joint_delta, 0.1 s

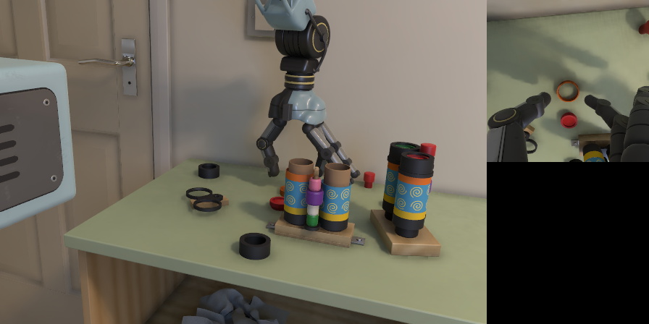R joints -10 64 -19 74 24 46 75, 873 -6 834, 0 0 -100, 0 -100 0, 62, tips 0 -44 176, 30 123 159, 0 42 178, -30 124 157. Torso joints 582. Camera -14 -318 1144, 86 42 -30, 44 -90 3

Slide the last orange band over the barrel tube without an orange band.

R500502501500500497499501t500500500i500503497m500500500r500500500
